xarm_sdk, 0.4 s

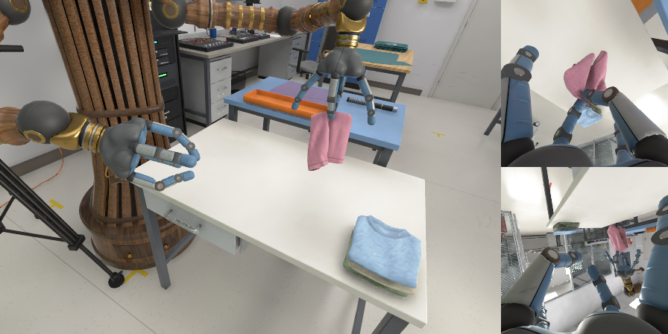R 707 181 897, 24 90 -36, -51 44 74, 21, tips 0 -20 178, 146 0 157, 0 21 179, -146 0 157. L 610 628 942, 13 -8 -99, -62 77 -14, 0, tips 0 8 177, 115 0 177, -5 -12 179, -115 0 177. Base. Camera 1195 116 1231, -75 33 -57, 36 93 6
right.set_servo_cartesian([707.1, 180.9, 896.7, 116.1, 34.1, -179.7])
right.set_gripper_position(93)
right.move_thumb(0.0, -20.4, 178.5)
right.move_index(145.8, 0.0, 157.4)
right.move_middle(0.1, 20.6, 178.5)
right.move_ring(-146.1, -0.2, 157.5)
left.set_servo_cartesian([610.3, 628.1, 942.4, -171.7, 3.1, -140.6])
left.set_gripper_position(1)
left.move_thumb(0.0, 7.9, 177.1)
left.move_index(115.3, 0.1, 177.1)
left.move_middle(-4.9, -12.0, 178.7)
left.move_ring(-115.5, 0.0, 177.2)
base.move(0.0, 0.0, 0.0)

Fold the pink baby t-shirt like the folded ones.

right.set_servo_cartesian([707.2, 180.9, 896.7, 116.1, 34.1, -179.7])
right.set_gripper_position(95)
right.move_index(145.6, 0.0, 157.7)
right.move_middle(0.1, 20.5, 178.5)
right.move_ring(-146.7, -0.2, 156.7)
left.set_servo_cartesian([582.8, 639.2, 933.7, -185.9, 2.1, -141.2])
left.set_gripper_position(0)
left.move_thumb(0.0, -13.9, 161.4)
left.move_index(115.0, 0.2, 177.3)
left.move_middle(-0.4, 23.5, 151.5)
left.move_ring(-116.3, 0.0, 176.9)
base.move(-0.1, 0.0, 0.0)
